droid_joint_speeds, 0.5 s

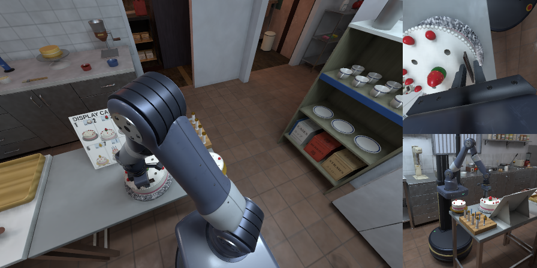R joints -38 40 102 0 38 -52, 371 246 106, 0 0 -100, -100 -1 0, 20. Torso joints 537. Base. Camera 13 126 779, 60 -24 -76, -37 -93 0

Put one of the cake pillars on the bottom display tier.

[0.04, -0.21, -0.02, 0.00, 0.23, 0.10, 0.60, 0.000, 0.000, 0.000, 0.000]
